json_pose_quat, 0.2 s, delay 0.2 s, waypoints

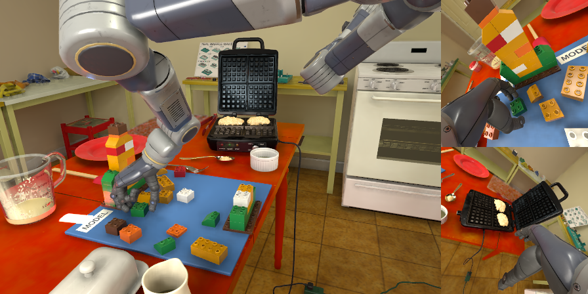R 398 -502 239, 0 0 -100, 100 -1 0, 96, tips 15 -12 123, 21 106 124, 4 106 125, -13 107 122, -28 104 102. L 549 205 29, 0 0 -100, -86 -51 0, 44, tips 15 -17 124, 23 -76 125, 6 -76 125, -10 -40 66, -21 -39 60. Base. Camera -2 584 414, 58 -73 -35, -79 -62 -2
{"right": {"position": [0.398, -0.502, 0.239], "rotation": [0.002, 0.711, 0.704, 0.002], "gripper": 0.096, "thumb": [0.015, -0.012, 0.123], "index": [0.021, 0.106, 0.124], "middle": [0.004, 0.106, 0.125], "ring": [-0.013, 0.107, 0.122], "little": [-0.028, 0.104, 0.102]}, "left": {"position": [0.549, 0.205, 0.029], "rotation": [0.001, -0.868, 0.497, -0.001], "gripper": 0.044, "thumb": [0.015, -0.017, 0.124], "index": [0.023, -0.076, 0.125], "middle": [0.006, -0.076, 0.125], "ring": [-0.010, -0.040, 0.066], "little": [-0.021, -0.039, 0.060]}, "base": [0.000, 0.000, 0.000]}

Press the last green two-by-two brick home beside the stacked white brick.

{"right": {"position": [0.397, -0.503, 0.238], "rotation": [0.000, 0.707, 0.707, -0.001]}, "left": {"position": [0.549, 0.206, 0.025], "rotation": [0.002, -0.867, 0.498, -0.001], "gripper": 0.045, "index": [0.023, -0.075, 0.125], "little": [-0.021, -0.039, 0.059]}}
